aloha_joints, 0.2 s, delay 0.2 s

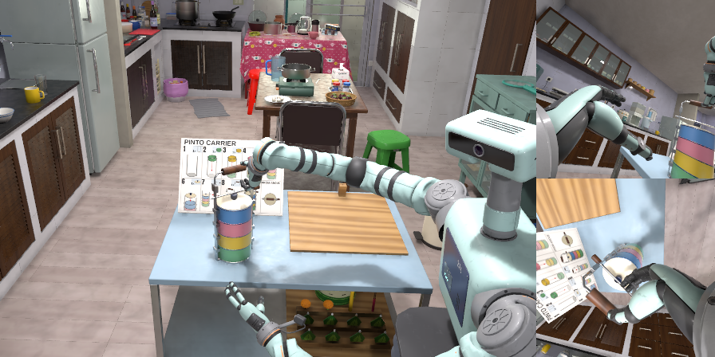R joints 67 63 -38 80 76 -117 -72, 617 -485 339, 62 -77 -16, -10 13 -99, 44, tips 13 11 105, 20 68 105, 5 68 105. L joints 46 4 -55 54 44 41 33, 560 -143 148, 30 -95 0, -79 -25 -56, 81, tips 13 10 103, 18 -89 104, 3 -90 105. Torso joints 280. Base. Camera 422 894 988, 8 -90 -43, -99 -10 3
[0.810, 0.069, -0.965, 0.941, 0.775, 0.718, 0.573, 1.00, 0.013, 0.010, 0.103, 0.018, -0.089, 0.104, 0.003, -0.090, 0.105, 1.161, 1.098, -0.662, 1.398, 1.330, -2.034, -1.254, 0.54, 0.013, 0.011, 0.105, 0.020, 0.068, 0.105, 0.005, 0.068, 0.105, 0.280, 0.000, 0.000, 0.000]

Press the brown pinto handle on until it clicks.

[0.812, 0.068, -0.965, 0.938, 0.775, 0.718, 0.573, 1.00, 0.013, 0.010, 0.103, 0.018, -0.089, 0.104, 0.003, -0.090, 0.105, 1.151, 1.118, -0.664, 1.535, 1.442, -2.181, -1.087, 0.55, 0.013, 0.011, 0.105, 0.020, 0.068, 0.105, 0.005, 0.068, 0.105, 0.280, 0.000, 0.000, 0.000]
